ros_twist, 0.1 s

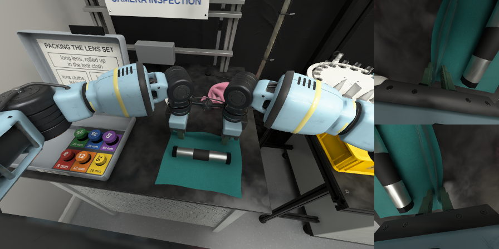R 531 -75 13, 0 1 -100, 100 -2 0, 20. L 535 75 13, 1 -2 -100, -100 2 -1, 20. Base. Head 8 50. Camera 205 11 458, 64 9 -76, 14 -99 0

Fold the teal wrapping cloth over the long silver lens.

right_twist: {linear: {x: -0.017, y: 0.000, z: 0.009}, angular: {x: 0.01, y: -0.05, z: 0.00}}
right_gripper: {position: 0.015}
left_twist: {linear: {x: -0.018, y: -0.001, z: 0.010}, angular: {x: 0.00, y: 0.00, z: 0.00}}
left_gripper: {position: 0.015}
cmd_vel: {linear: {x: 0.000, y: 0.000}, angular: {z: 0.00}}
head: {pan: 0.00, tilt: 0.00}
